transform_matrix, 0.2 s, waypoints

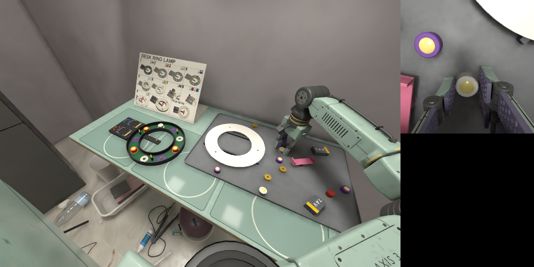R 783 -67 26, 0 0 -100, 68 73 0, 27. Base. Head 28 43. Camera 229 39 519, 64 35 -68, 47 -88 0
matrix: -0.729 0.685 -0.001 0.783 0.685 0.729 -0.001 -0.067 0.001 -0.002 -1.000 0.026; gripper: 0.027
base: 0.000 0.000 0.000
head: 0.495 0.750

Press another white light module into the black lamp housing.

matrix: -0.730 0.684 0.001 0.783 0.684 0.730 0.001 -0.067 0.000 0.001 -1.000 0.028; gripper: 0.013
